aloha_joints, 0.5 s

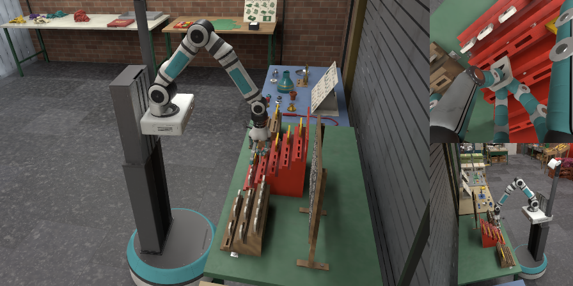R joints 8 31 116 -2 30 -1, 539 -71 180, 5 -3 -100, 100 -8 5, 5, tips 0 -10 147, 99 -32 141, 7 9 146, -6 9 147, -97 -32 142. Torso joints 796. Base. Camera 569 -1501 1144, -15 83 -54, 99 15 -5
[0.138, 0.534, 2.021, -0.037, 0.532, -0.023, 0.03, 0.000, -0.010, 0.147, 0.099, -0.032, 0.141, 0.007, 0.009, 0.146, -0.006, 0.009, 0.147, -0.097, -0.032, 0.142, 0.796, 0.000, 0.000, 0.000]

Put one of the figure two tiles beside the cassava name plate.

[0.032, 0.623, 1.967, -0.040, 0.506, 0.086, 0.00, 0.000, 0.005, 0.137, 0.100, -0.032, 0.141, -0.001, -0.001, 0.139, 0.001, -0.002, 0.139, -0.096, -0.032, 0.142, 0.796, 0.000, 0.000, 0.000]
